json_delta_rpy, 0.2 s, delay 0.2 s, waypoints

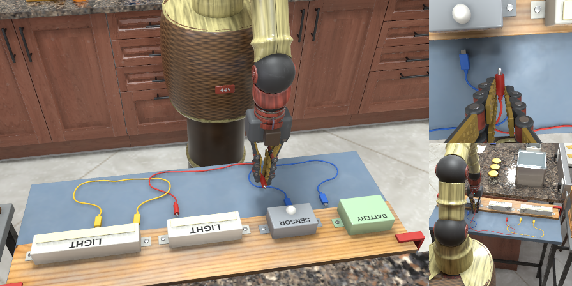R 592 29 78, 0 -1 -100, -1 -100 1, 10. Base. Camera 1277 -179 777, -75 10 -65, 14 99 0

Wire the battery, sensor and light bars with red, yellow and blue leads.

{"arm": {"position": {"x": -4.7, "y": 97.1, "z": -6.4}, "rotation": {"roll": 0.6, "pitch": -0.2, "yaw": -1.5}, "grip": 0.00}}
